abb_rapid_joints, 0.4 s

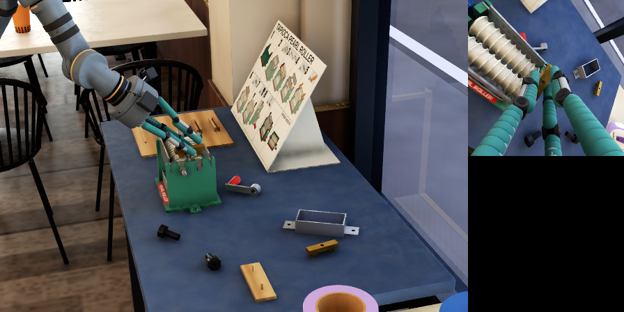R joints -66 87 21 133 131 27 -72, 585 43 156, 71 0 -70, 70 0 71, 20. Torso joints 725. Base. Camera 317 -1519 880, 21 88 -43, 97 -24 -4
MoveAbsJ [-65.5,87.3,21.0,133.2,131.0,26.6,-72.5], vmax, fine, tool0;
g_MoveTo 19.6;
Set_torso [724.7];
Set_base [0.0,0.0,0.0];

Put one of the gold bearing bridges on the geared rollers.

MoveAbsJ [-64.5,86.7,21.2,133.4,129.6,26.8,-71.2], vmax, fine, tool0;
g_MoveTo 15.1;
Set_base [0.0,-0.2,0.0];
